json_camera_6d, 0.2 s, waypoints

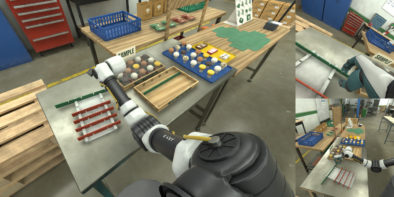R -236 -65 794, -17 71 68, -53 -65 55, 25, tips 15 27 125, 23 66 126, 7 67 125, -10 40 66, -22 39 59. Base. Head -43 46. Camera 1471, 2 -68 -73
{"arm": {"position": [-0.236, -0.065, 0.794], "rotation": [-0.833, 0.264, -0.486, -0.525, -0.652, 0.547], "gripper": 0.025, "thumb": [0.015, 0.027, 0.125], "index": [0.023, 0.066, 0.126], "middle": [0.007, 0.067, 0.125], "ring": [-0.010, 0.040, 0.066], "little": [-0.022, 0.039, 0.059]}, "base": [0.000, 0.000, 0.000], "head": [-0.751, 0.800]}

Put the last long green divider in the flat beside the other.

{"arm": {"position": [-0.293, -0.060, 0.787], "rotation": [-0.849, 0.237, -0.472, -0.495, -0.667, 0.557], "gripper": 0.025, "thumb": [0.015, 0.027, 0.125], "index": [0.023, 0.066, 0.126], "middle": [0.007, 0.067, 0.125], "ring": [-0.010, 0.040, 0.066], "little": [-0.021, 0.039, 0.059]}, "base": [0.000, 0.000, 0.000], "head": [-0.748, 0.800]}
